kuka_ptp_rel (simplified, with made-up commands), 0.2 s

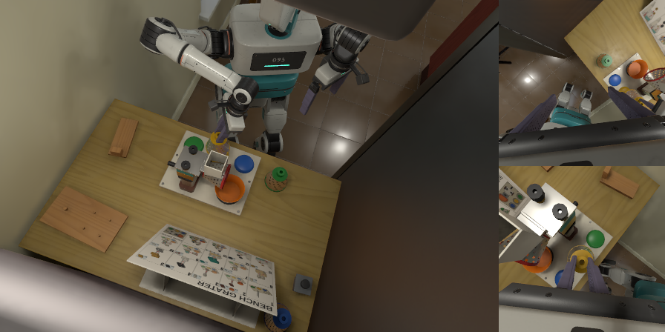R joints 145 38 -126 108 -59 94 -37, 397 -252 171, 1 -26 -97, -100 -2 0, 25. L joints 151 8 -117 63 -30 107 -101, 401 60 359, 0 0 -100, 50 -87 0, 128. Torso joints 330. Base. Camera 944 -368 1171, -38 18 -91, 17 98 13

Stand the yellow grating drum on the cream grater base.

R: PTP_REL {A1 -2.24, A2 -0.12, A3 -0.59, A4 2.19, A5 -1.83, A6 -2.87, A7 2.20}
R: GRIP(15.9)
L: PTP_REL {A1 -0.06, A2 -0.13, A3 0.00, A4 -0.17, A5 0.00, A6 0.05, A7 -0.02}
